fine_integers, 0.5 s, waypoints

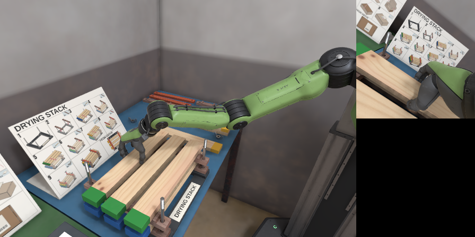R 578 -581 104, 0 1 -100, 31 -95 -1, 52, tips 15 13 125, 23 80 126, 6 80 125, -10 43 56. Base. Camera 892 -56 609, -62 -61 -50, -71 70 3
57788,-58063,10408,-30932,-4860,-57,5184,1471,1322,12453,2325,8000,12550,631,8010,12550,-986,4265,5589,0,0,0

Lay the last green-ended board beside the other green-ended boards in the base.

57821,-58069,10432,-31006,-4901,-171,6012,1447,860,12458,2338,8485,12553,638,8481,12566,-983,4227,5623,1,0,-5
